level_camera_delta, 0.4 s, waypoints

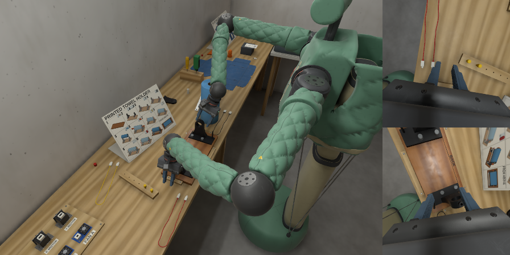R 60 916 1074, -37 92 -12, -81 -25 53, 62. L -115 975 704, -14 94 -31, -90 0 43, 28. Base. Camera 1098, 0 67 75, 100 1 0

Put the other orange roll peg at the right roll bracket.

R581430562510550489504 L500500500
